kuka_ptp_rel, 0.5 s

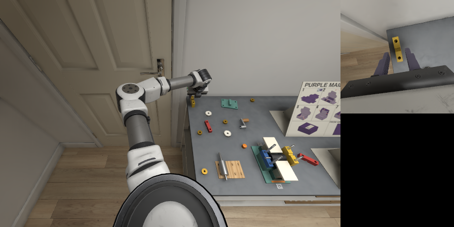R joints -27 89 100 85 114 69 -68, 884 -150 83, 42 2 -91, 5 -100 0, 40. Torso joints 685. Base. Head 0 50. Camera 247 0 672, 64 0 -77, 0 -100 0

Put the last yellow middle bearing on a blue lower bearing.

PTP_REL {A1 1.66, A2 -3.61, A3 2.49, A4 -4.24, A5 3.08, A6 -3.61, A7 0.26}
